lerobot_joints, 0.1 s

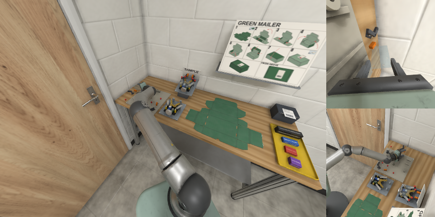R joints -19 73 -51 63 141 42 -24, 913 8 55, 91 25 -33, 26 26 93, 58. Torso joints 479. Base. Head -21 44. Camera 9 121 626, 67 -26 -69, -36 -93 0
{"j1.pos": -19.1, "j2.pos": 72.7, "j3.pos": -51.0, "j4.pos": 62.6, "j5.pos": 140.9, "j6.pos": 41.8, "j7.pos": -24.3, "grip.pos": 53, "t1.pos": 478.6, "forward.pos": 0.0, "left.pos": 0.0, "turn_left.pos": 0.0, "pan.pos": -20.9, "tilt.pos": 43.9}

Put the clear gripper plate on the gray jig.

{"j1.pos": -19.2, "j2.pos": 71.9, "j3.pos": -51.0, "j4.pos": 62.8, "j5.pos": 140.0, "j6.pos": 41.7, "j7.pos": -23.8, "grip.pos": 44, "t1.pos": 478.7, "forward.pos": 0.0, "left.pos": 0.0, "turn_left.pos": 0.0, "pan.pos": -20.7, "tilt.pos": 43.8}
